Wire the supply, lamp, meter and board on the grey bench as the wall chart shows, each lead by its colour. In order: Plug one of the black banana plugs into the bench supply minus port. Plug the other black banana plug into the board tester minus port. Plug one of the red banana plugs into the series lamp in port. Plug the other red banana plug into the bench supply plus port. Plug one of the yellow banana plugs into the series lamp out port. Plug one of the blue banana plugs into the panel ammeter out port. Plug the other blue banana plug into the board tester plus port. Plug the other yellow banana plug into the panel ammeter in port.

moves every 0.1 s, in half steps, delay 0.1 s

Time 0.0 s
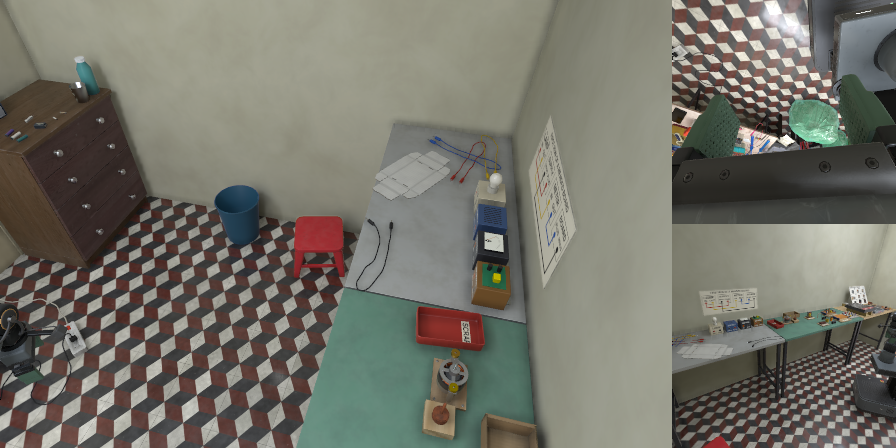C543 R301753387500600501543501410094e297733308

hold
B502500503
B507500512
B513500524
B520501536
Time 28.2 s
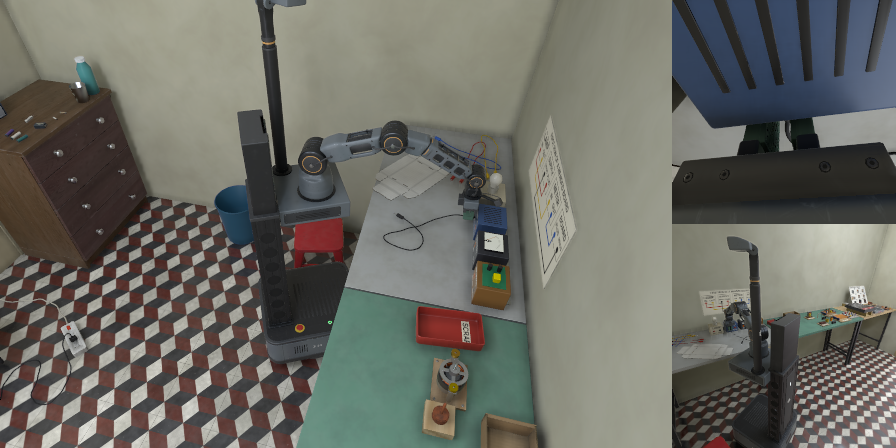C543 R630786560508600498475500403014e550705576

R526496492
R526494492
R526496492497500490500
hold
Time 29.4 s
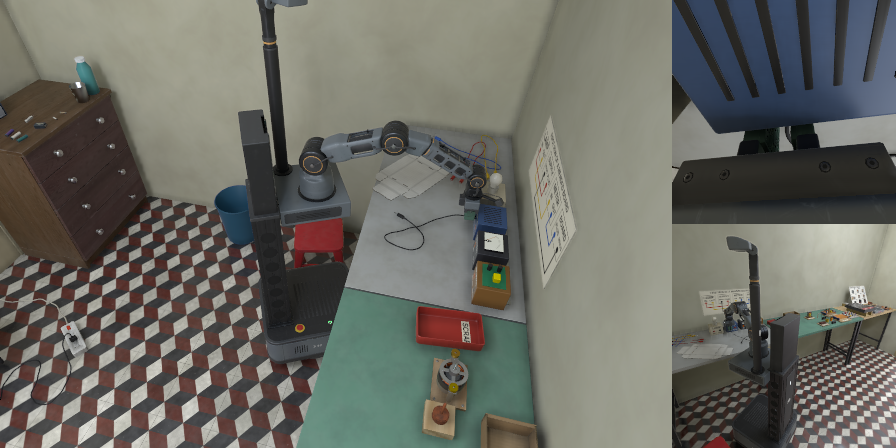C543 R631786559509600498475500403014e550705576

hold
hold
R498500499500500500513
hold
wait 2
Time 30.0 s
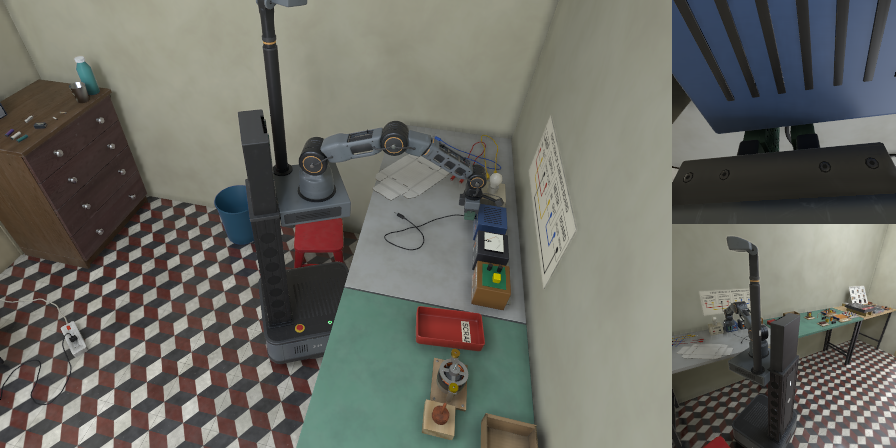C543 R631786559509600498475500403014e550705576

hold
hold
R499498502
R496490502
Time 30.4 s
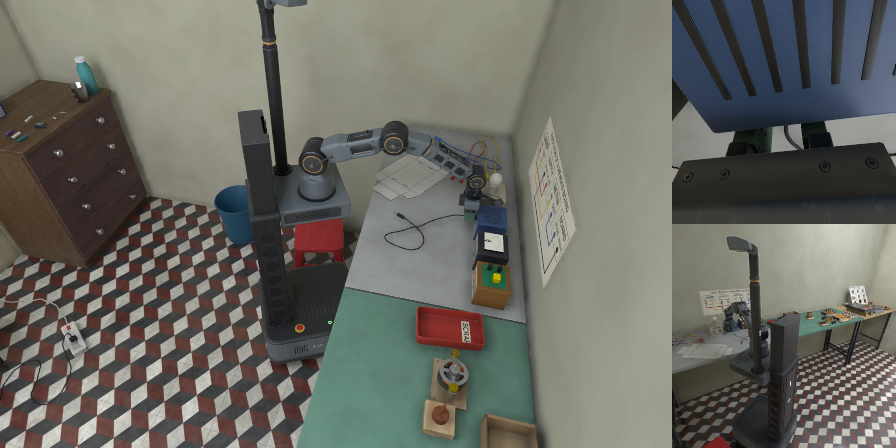C543 R631786559509600498475500403027e550705576

R490478503
R478458503
R462440504
R436442504500490500500
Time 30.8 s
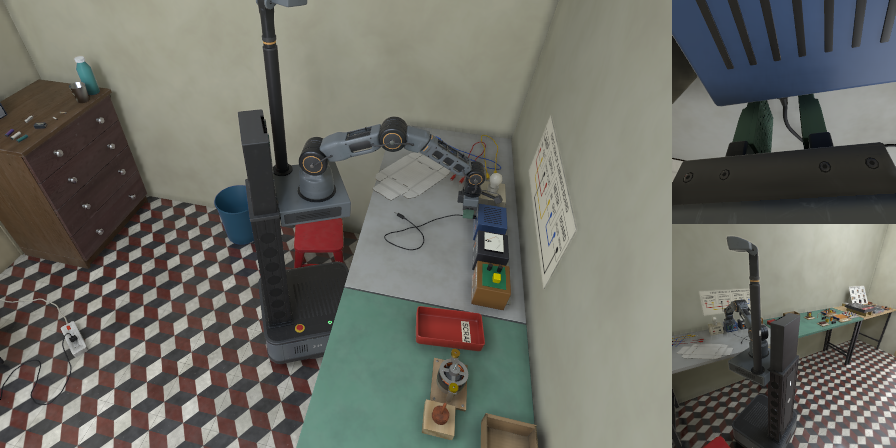C543 R628781560509600498475500403027e547699576

R412456503500476500500
R403466501502454501500
R403470501500434503500
R406474501500422503500
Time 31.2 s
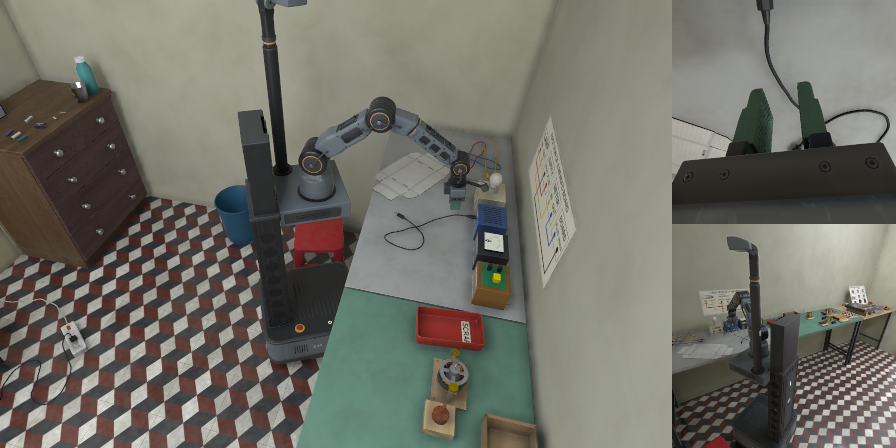C543 R614772560509600499487500401027e534680577

R409476504502418501500
R412476500500418500500
R412474500499418502500
R410474502500416503500
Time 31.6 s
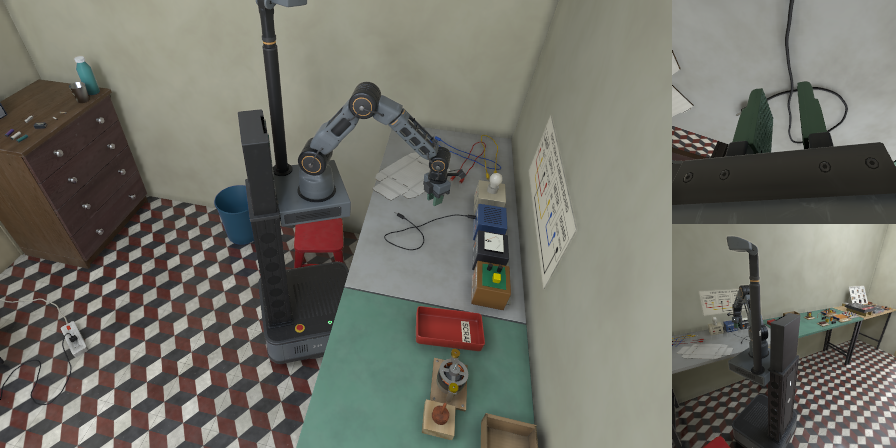C543 R591765561508600504551499414027e520668578

R410476502502416501500
R412476500502416501500
R412476500499416502500
R412476500499418502500
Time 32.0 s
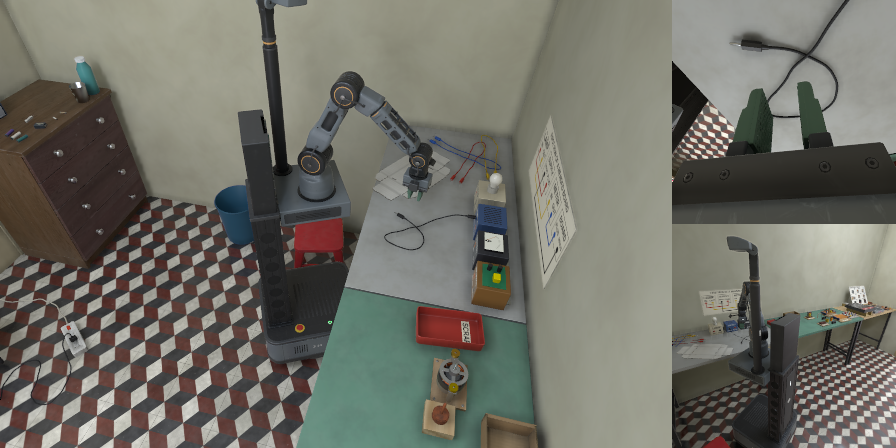C543 R571760561504600508592499461027e505660580

R412474500502418501500
R410474499502418501500
R407474500499420502500
R409474501499436502500
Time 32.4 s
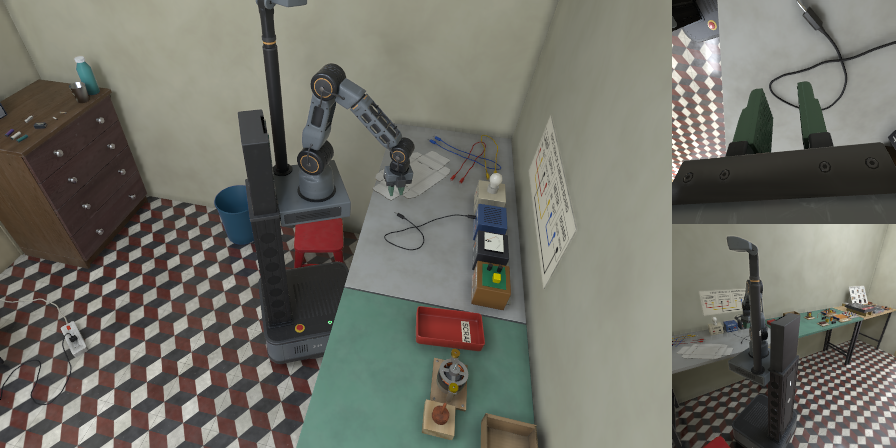C543 R551754561499600508598499522027e489656585

R414476500502458501500
R437482500502476501500
R461488498
R481494498
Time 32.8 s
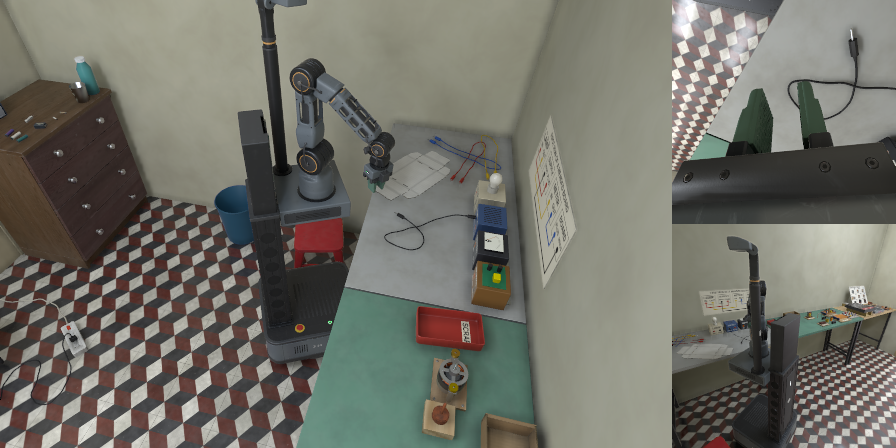C543 R533750561497600507584499554027e473655593

hold
hold
hold
hold
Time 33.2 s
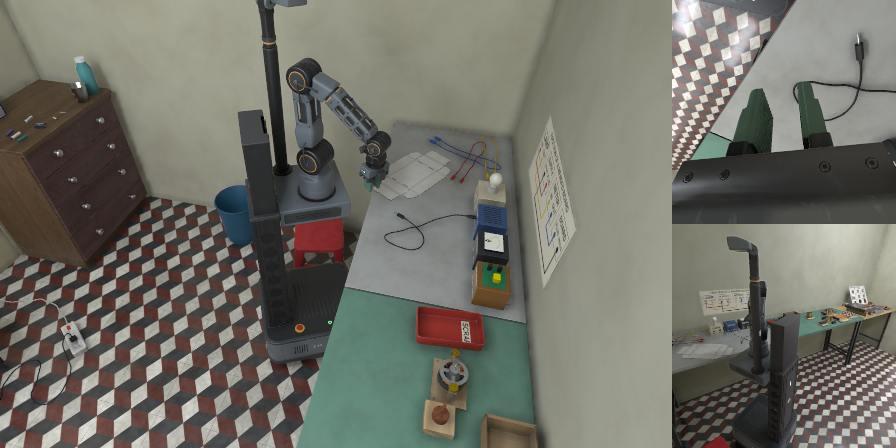C543 R531749561496600507584500555027e471656594

hold
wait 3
R501510498e500510500
R501524498e500524500
R500536500e500536500
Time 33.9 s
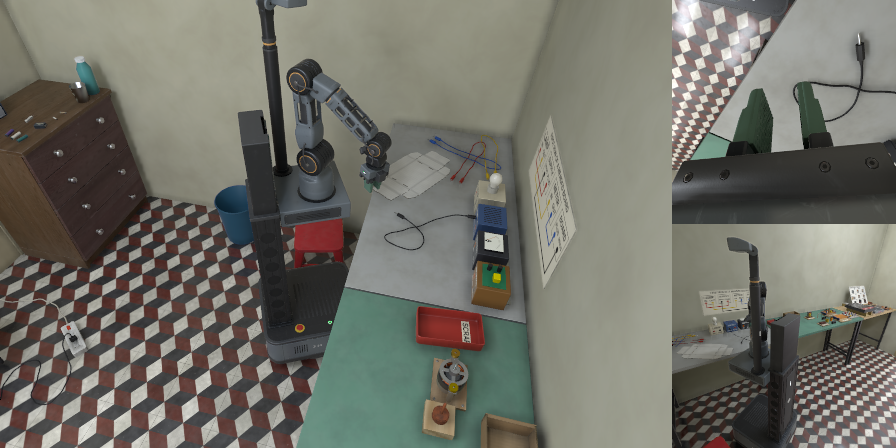C543 R531751561496600507584500555027e471656594

R500546500e501540498
R500552500e505542496
R500546500e501542498
R500540500e499542502
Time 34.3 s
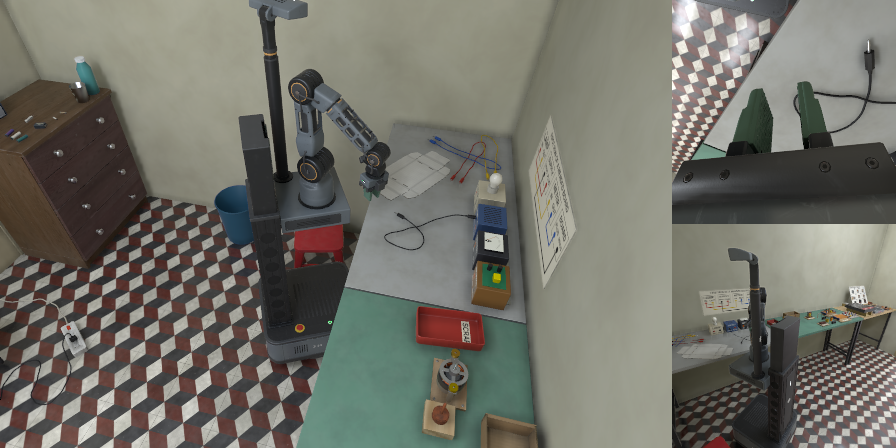C543 R531761561496600507584500555027e472665593

R500542500e500542500
R500542500e500542500
R500542500e500542500
R500542500e500542500
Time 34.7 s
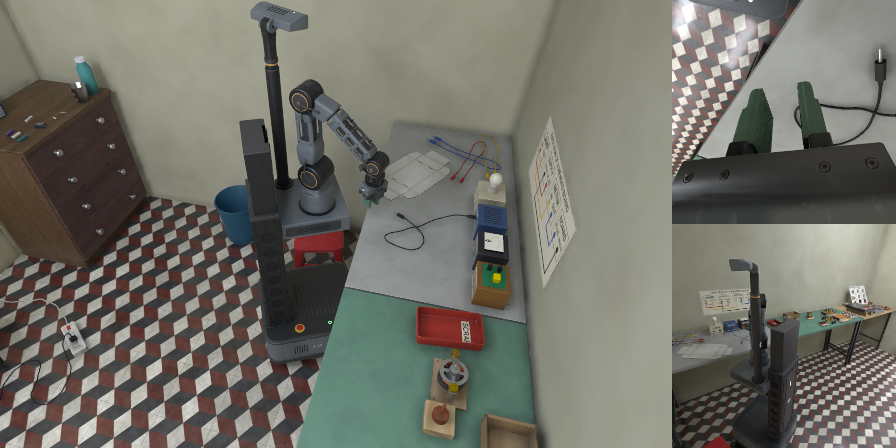C543 R531770561496600507584500555027e472674593

R500540500e499542502
R500540500e499542502
R500538500e497542500
R500530500e493542502
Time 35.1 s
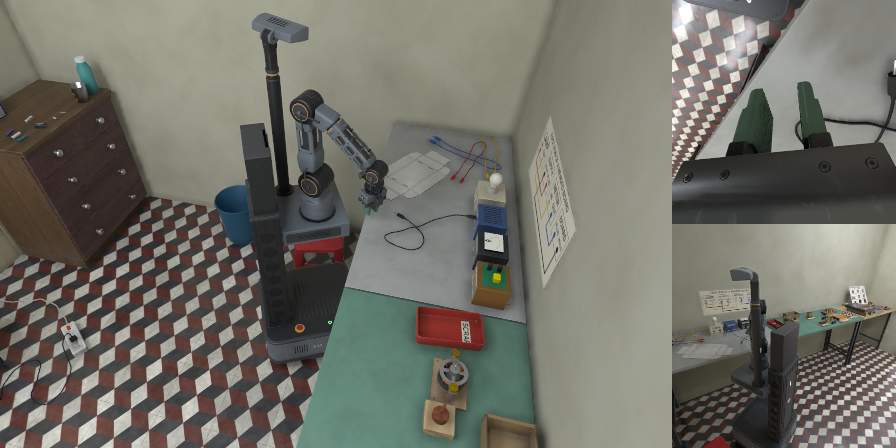C543 R531780561496600507584500555027e472683593

R500516500e492530504
hold
hold
hold
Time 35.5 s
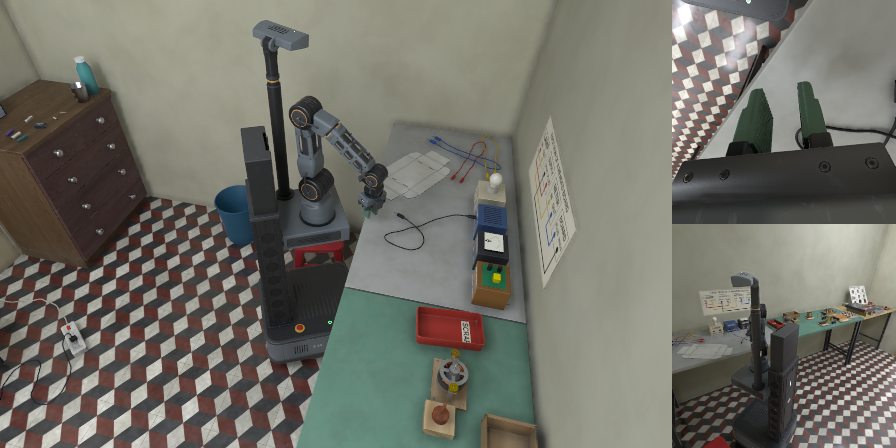C543 R531782561496600507584500555027e470690594

hold
hold
B504500500
B515500500
B529500500
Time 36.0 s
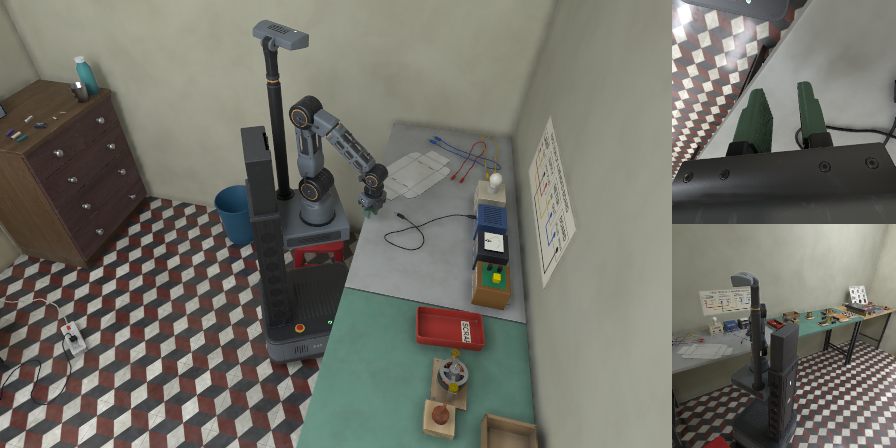C543 R531783561496600507584500555027e471690594

B542500500
B551500500
B553500500
B549500500
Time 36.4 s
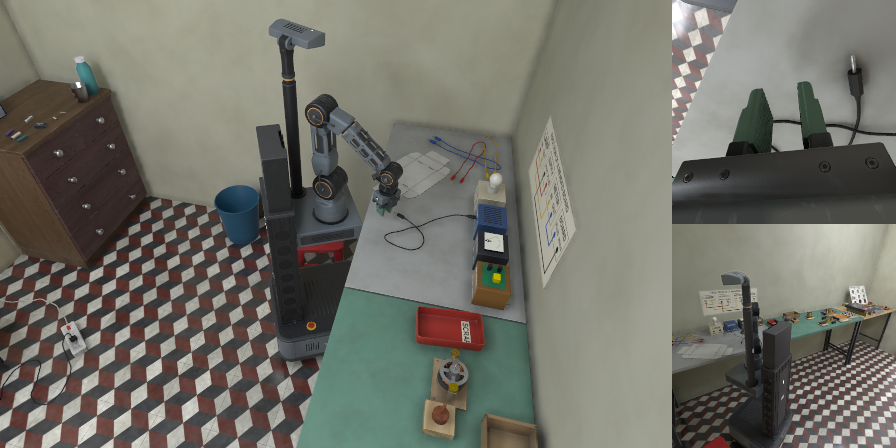C543 R545783564496600507584500555027e488690598

B539500500
B526500500
hold
R497500500
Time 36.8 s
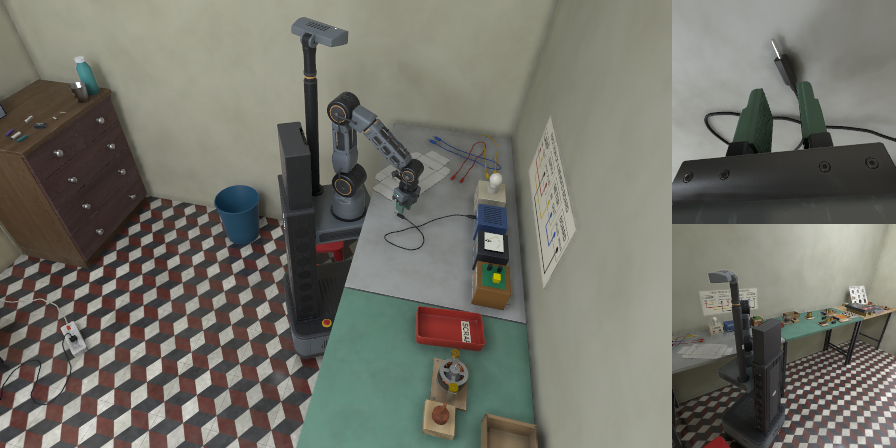C543 R566783568495600507584500555027e505690601

hold
hold
hold
hold
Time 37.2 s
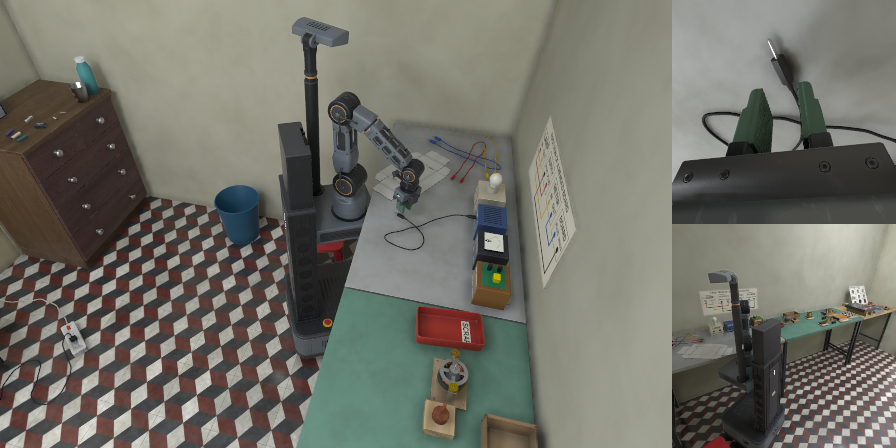C543 R566783568496600507584500555027e505690601

R500506500500496500500
R502514501500492500500
R502526501500478500500
R502538501498466499500
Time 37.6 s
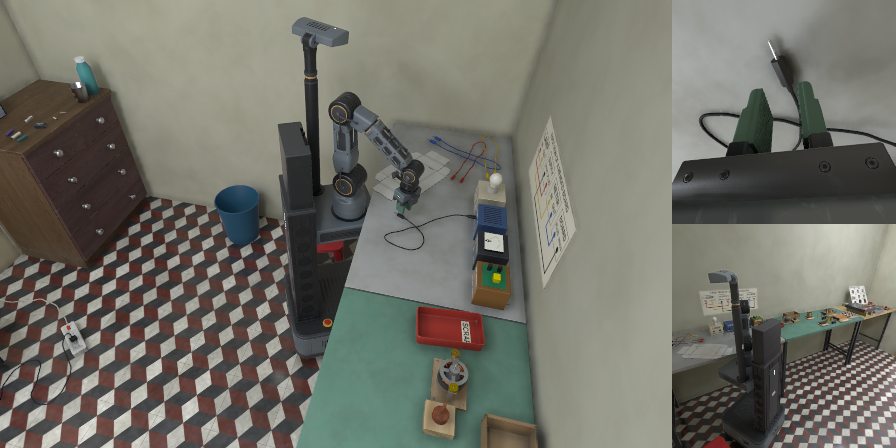C543 R566784568496600507582500557027e506689601

R502542501498474499500
R500540500498486499500
R500530500
R500518500500498500500
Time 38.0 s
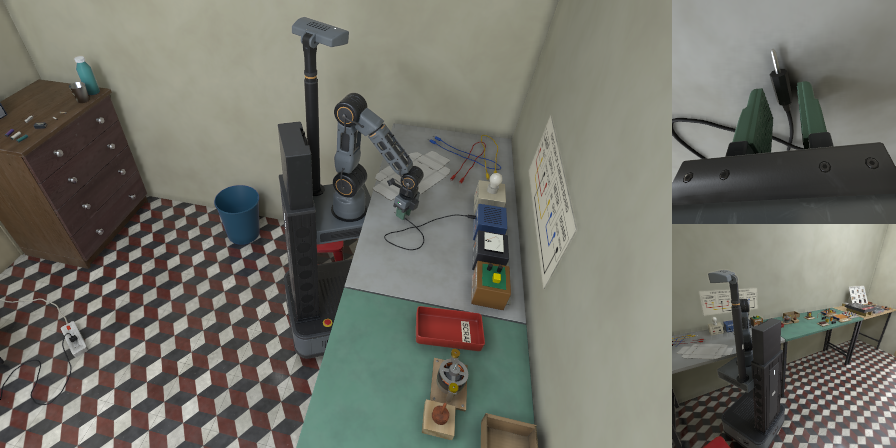C543 R566793569495600505570500571027e512689597

R500508500
hold
hold
R500500500500500500474
hold
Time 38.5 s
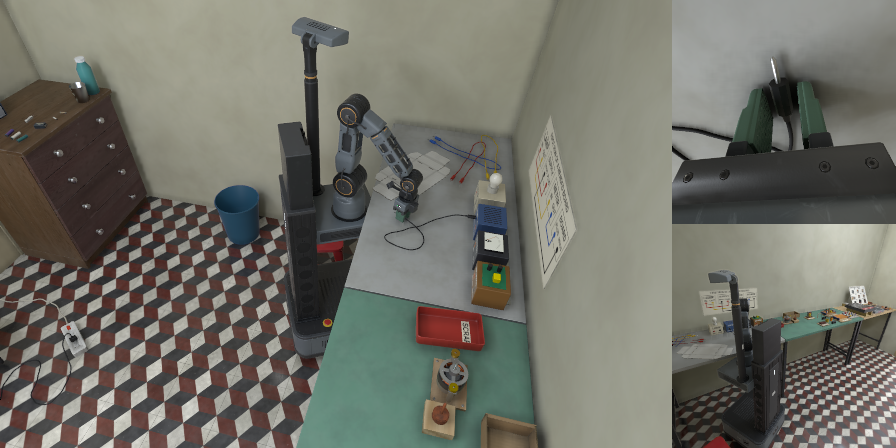C543 R566795569495600505569500572027e514689596

hold
hold
hold
hold
R500496500
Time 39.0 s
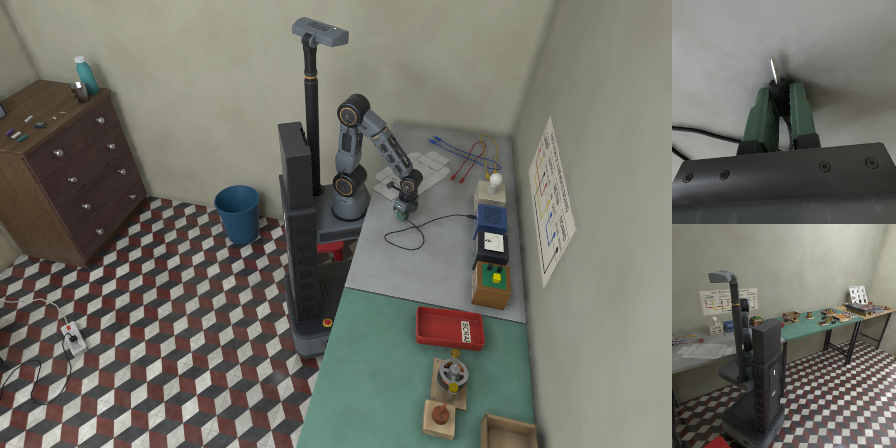C543 R566795569495600505569500572014e514689596

R501486496
R502472491
R505448484500504500500
R508424476500508500500
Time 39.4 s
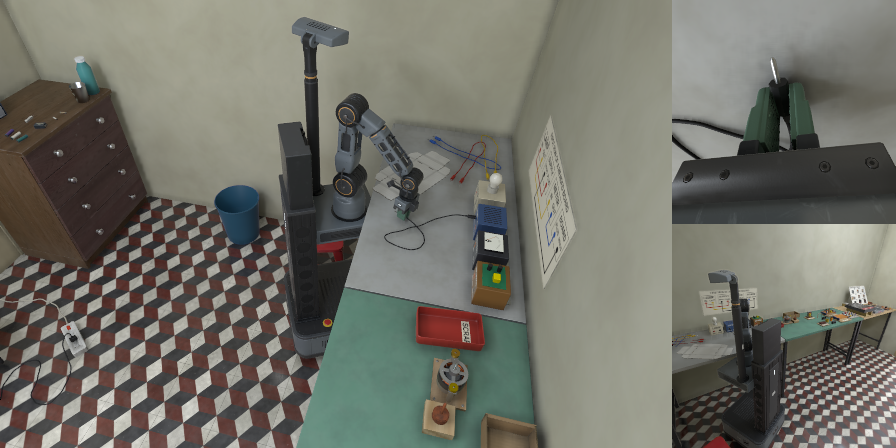C543 R566792568495600505569500572014e512689597

R510408467500522500500
R512402459500540500500
R514412448500556500500
R519428439499568502500
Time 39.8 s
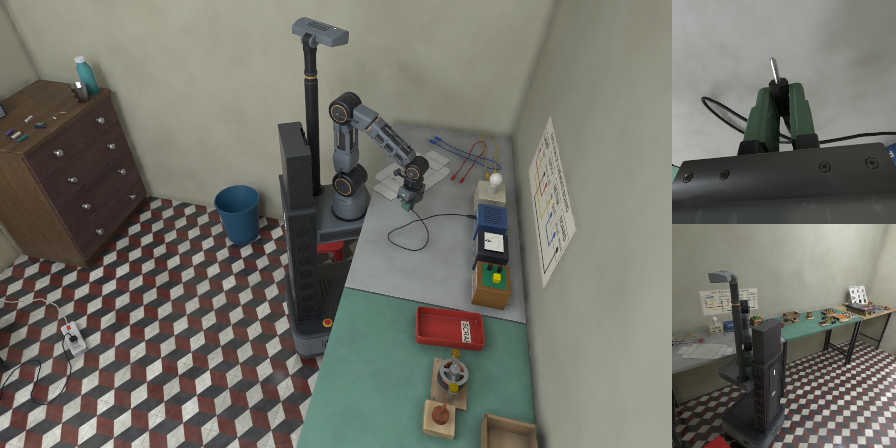C543 R568773561496600505581500559014e506690601

R522448429500572503500
R522464421500572500500
R523480417500572500500
R524492415499572502500
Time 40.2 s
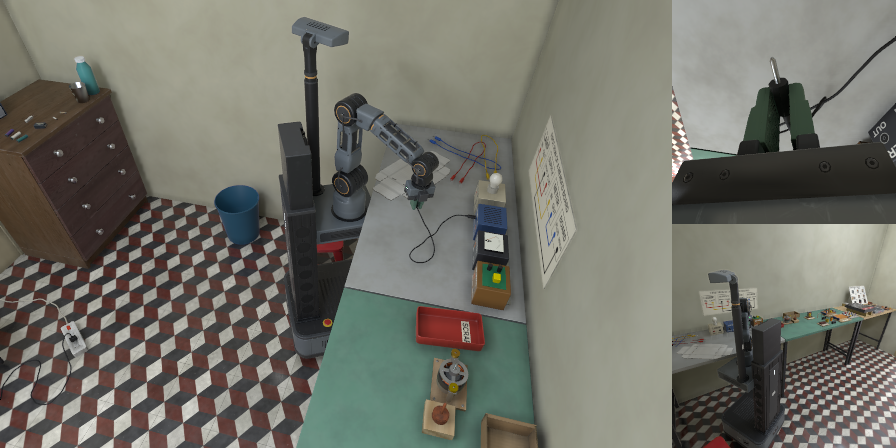C543 R573760546499600507600500510014e512689597

R524504413499570502500
R524510413498570499500
R524512413498572499500
R526516414497572500500
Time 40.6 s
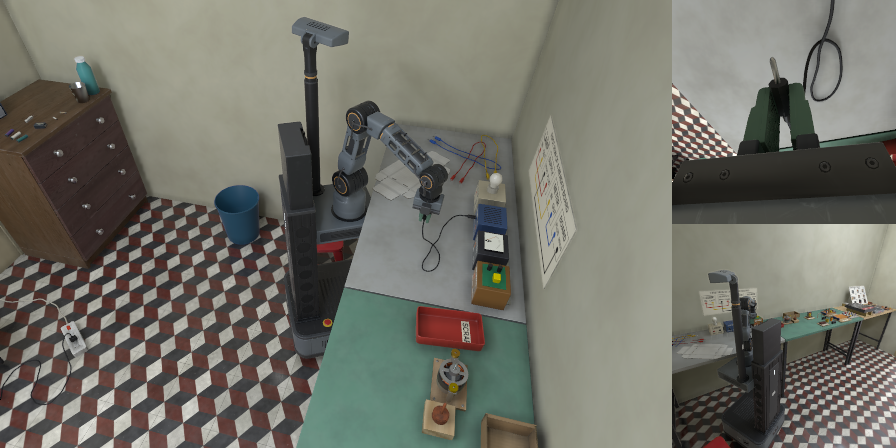C543 R578760527503600507590500456014e523691585

R524520413497572500500
R523522414500570500500
R523526417500570500500
R523530417497572500500
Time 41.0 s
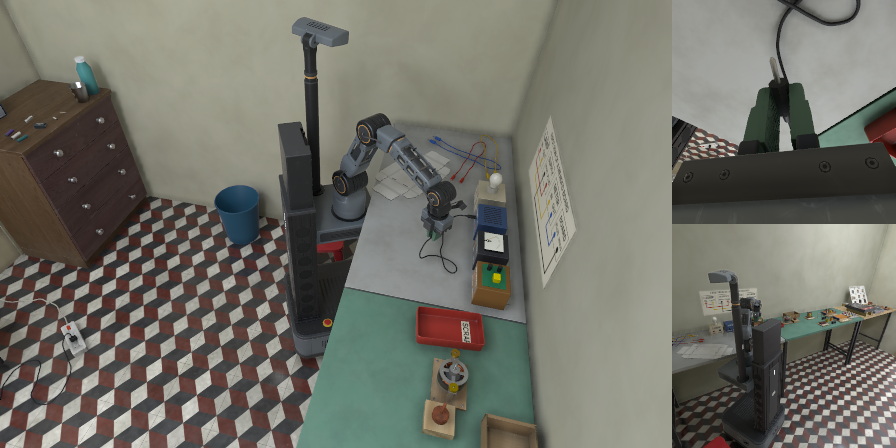C543 R583764507506600505554501416014e531696571

R523534417497572500500
R523538417498570499500
R528546413500562500500
R533552414499552502500
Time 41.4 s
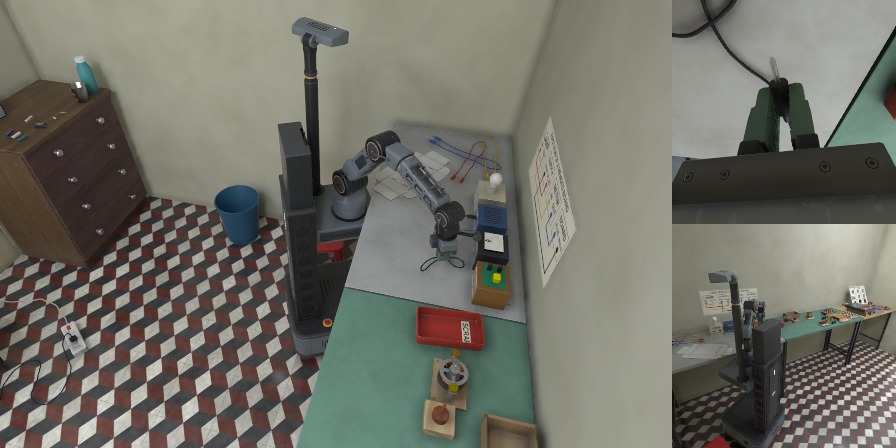C543 R587770491507600501509500400014e539705558

R541556430497534500500
R545556451498516499500
R539544472498506499500
R527528488
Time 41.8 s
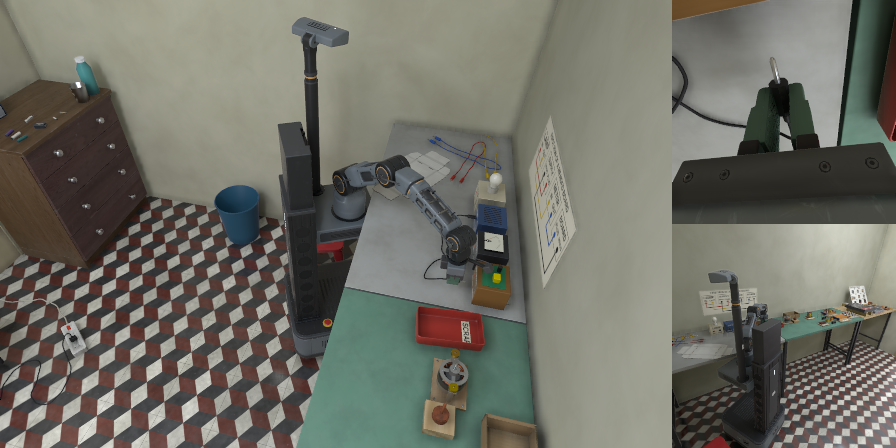C543 R595781475507600499475500403014e547721544

R514512498
hold
hold
hold
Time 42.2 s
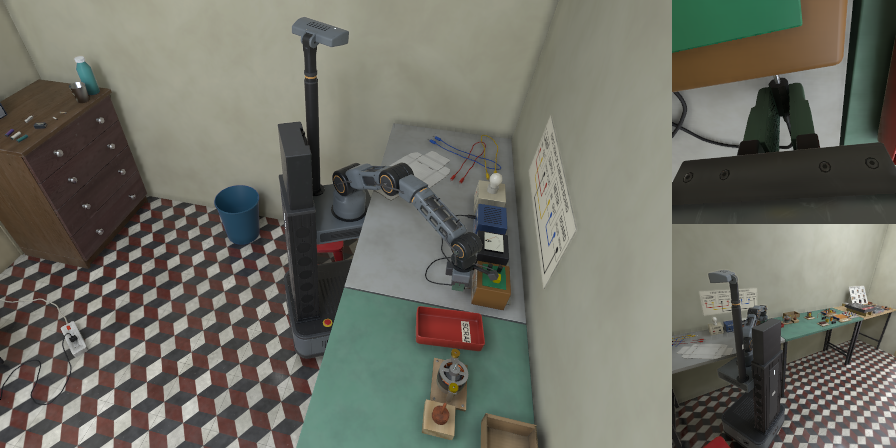C543 R600786472507600498474500403014e550725542

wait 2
R501500498
R506500495
R509502494
R511502496
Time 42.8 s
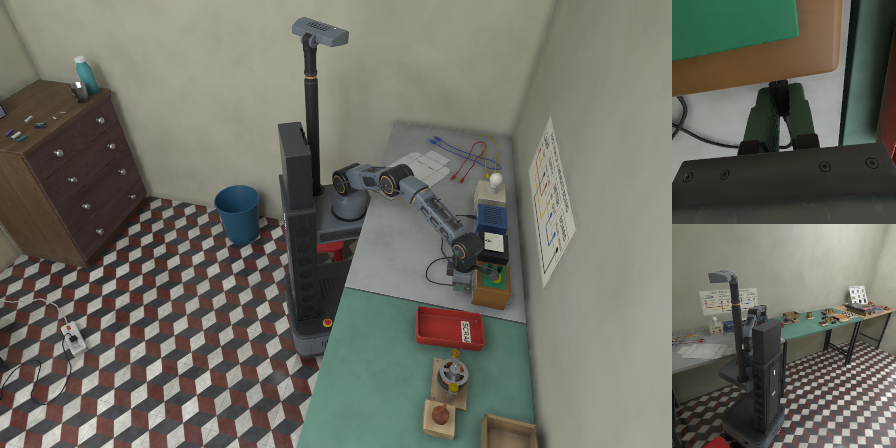C543 R601786471507600498474500403014e550726542

R511500496
R510500497
R510502497
R512500497
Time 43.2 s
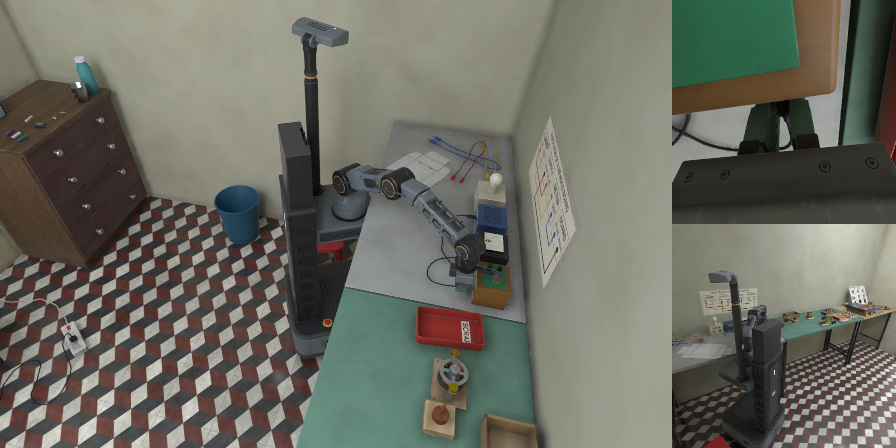C543 R603786471507600498474500403014e551729541

R511502496
R507502498
hold
hold
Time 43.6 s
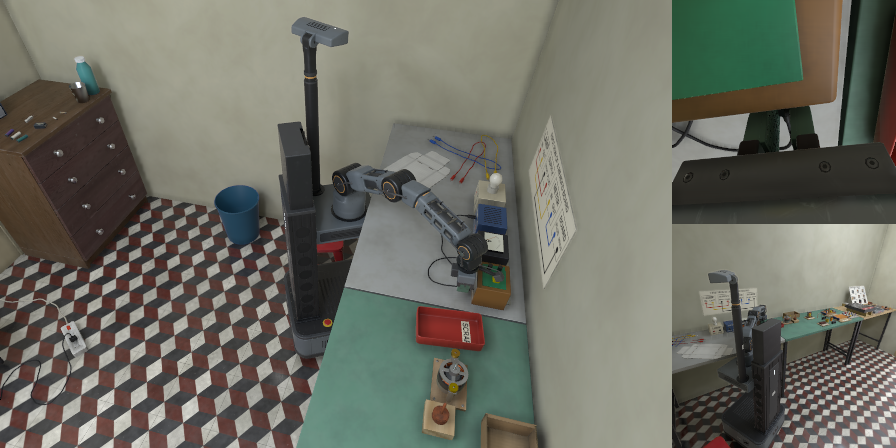C543 R604786470507600499474500403014e552731540

R511502496
R516502495498500499500
R518502493498500496500
R516500495
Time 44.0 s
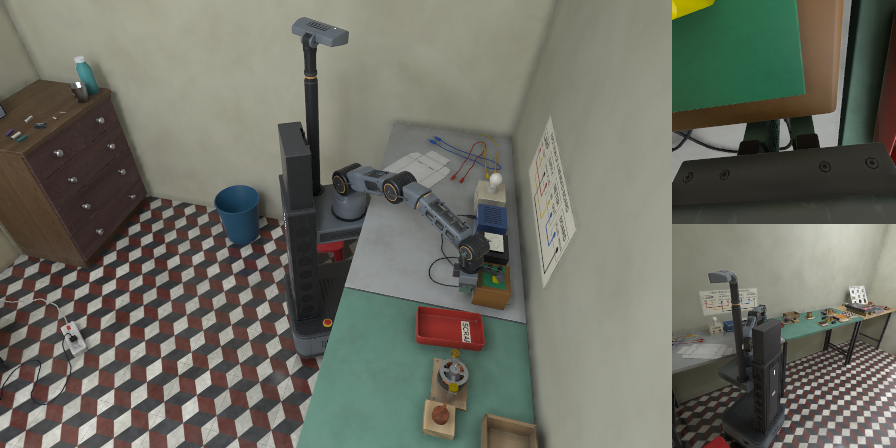C543 R606786470507600498475500403014e553733540

R520500493
R523500493498502496500
R524500491498502493500
R524498491
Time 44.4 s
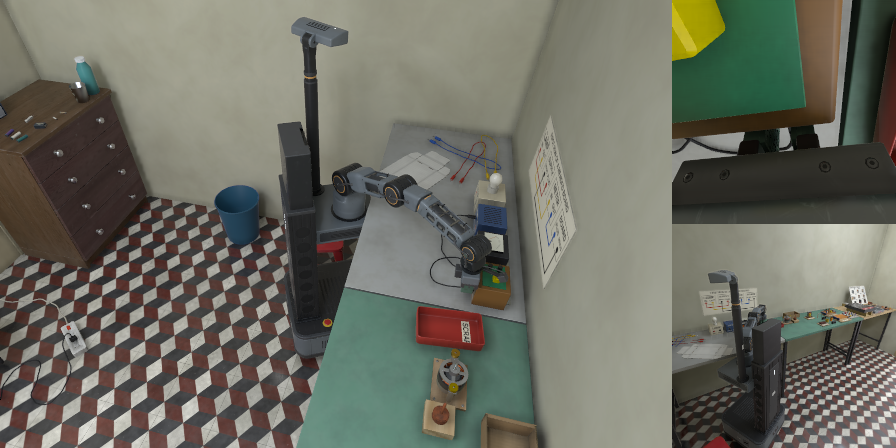C543 R607786470507600499475501403014e554736539

hold
R526498492495500494500
hold
hold
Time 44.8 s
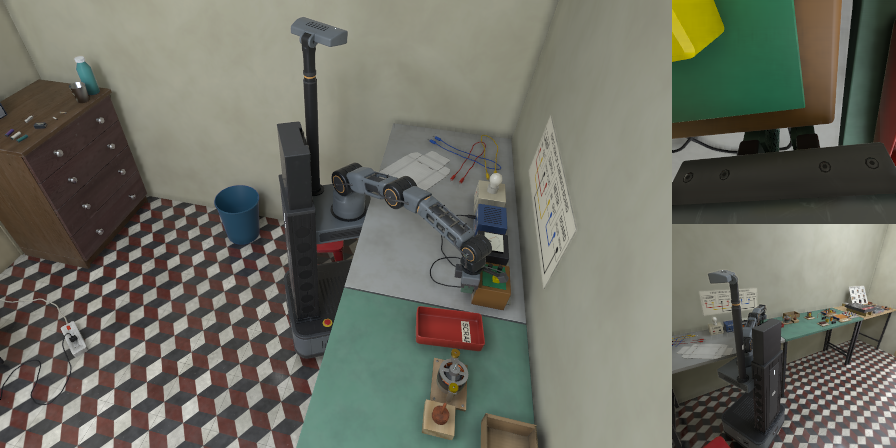C543 R607786470508600500475502403014e555737538

R512500497495502496500
R499502502497500500500
R498502503499500502500
R496502502
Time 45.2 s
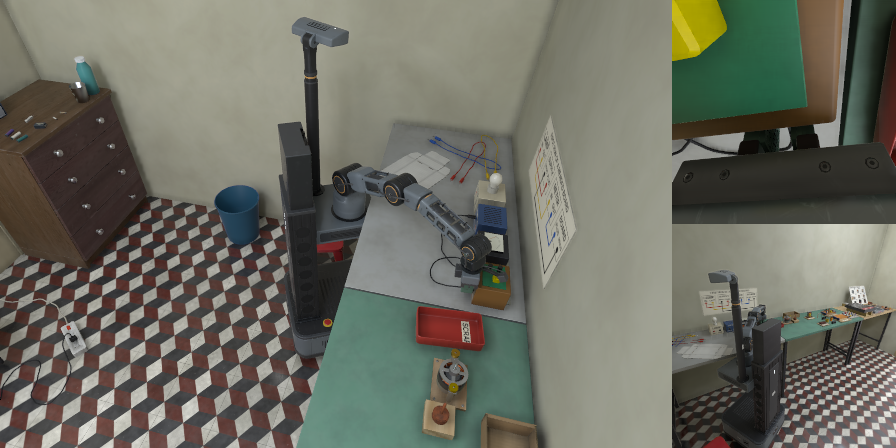C543 R607786470507600498474500403014e554734539

hold
hold
R500500500500500500500 B500500500
hold
hold
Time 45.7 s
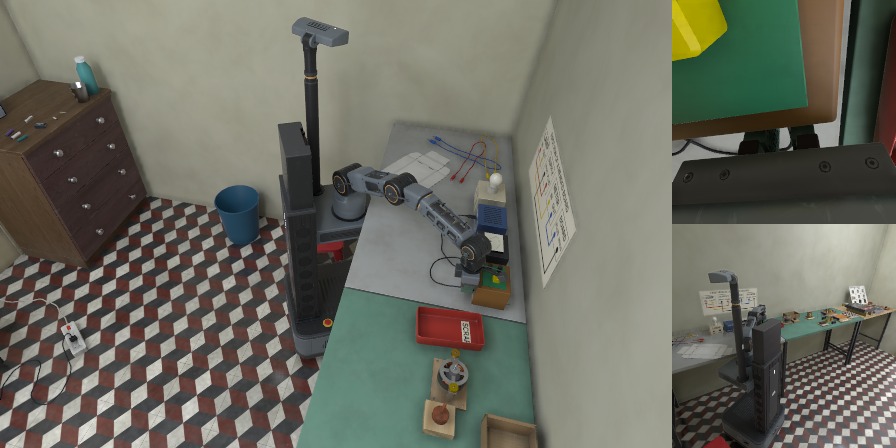C543 R607786470507600498474500403014e554734539

hold
R502500501500500500513
hold
hold
hold
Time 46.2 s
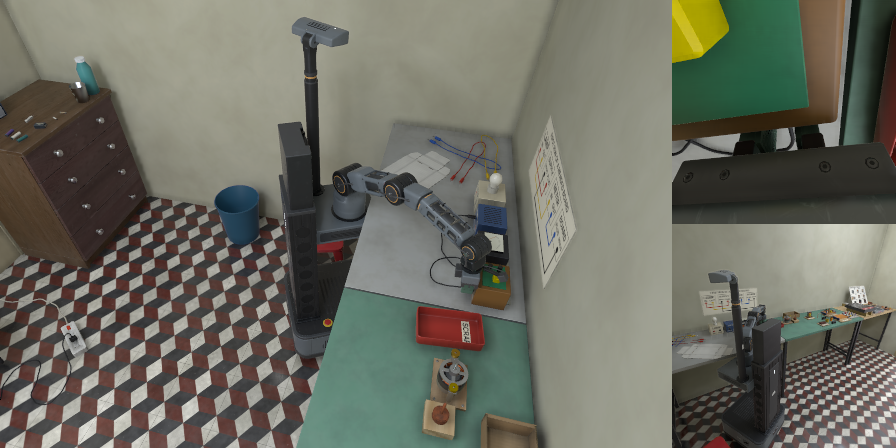C543 R607786470507600498474500403023e554734540

hold
hold
R497494500
R492484501
R486470512
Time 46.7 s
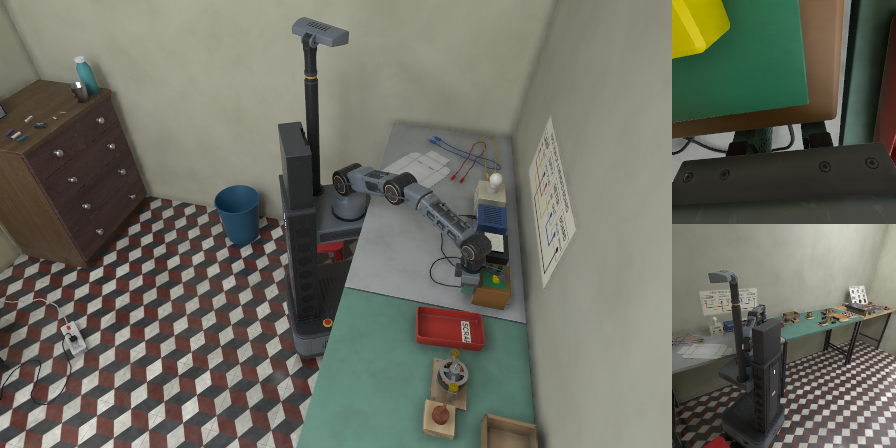C543 R607785470507600498474500403027e554734540

R486450532502500501500
R489446560
R495468592500506500500
R501490617500512500500
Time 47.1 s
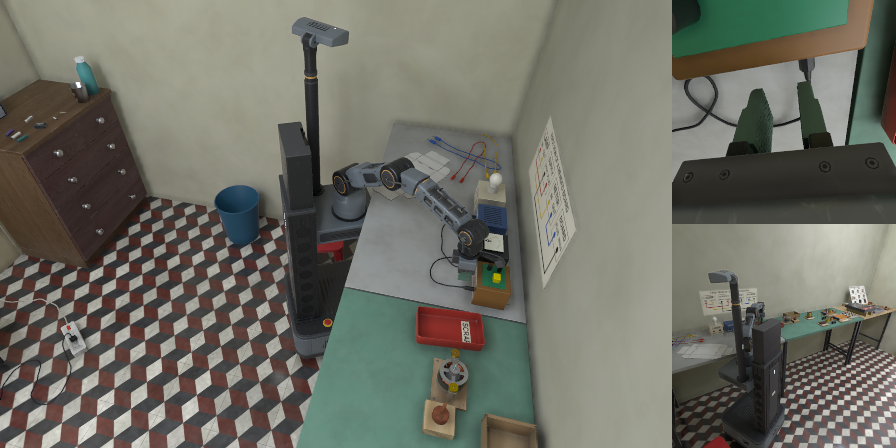C543 R604776479507600498473500404027e551722546

R504498624500520500500
R505500622502528501500
R505500622502536501500
R506500623502540501500
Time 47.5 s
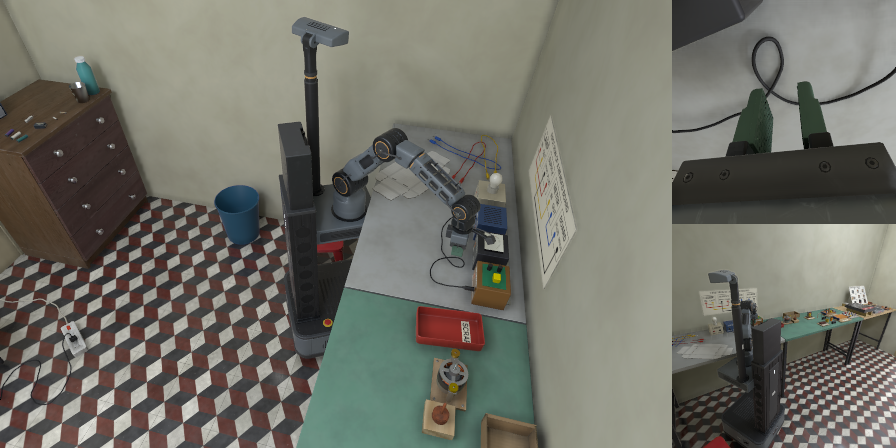C543 R605775503507600497460500408027e545704564

R506500623502542501500
R508500622500542500500
R512500623500542500500
R518500622502544501500
